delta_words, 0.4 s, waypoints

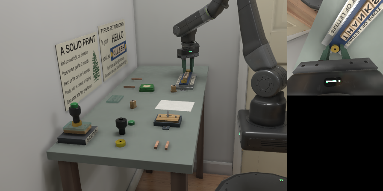R 220 400 1501, 0 100 0, -90 0 -43, 34. Base. Camera 441, -2 33 94, 100 6 0

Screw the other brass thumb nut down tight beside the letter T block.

R right 0 ccw 8 close 13 B500500500
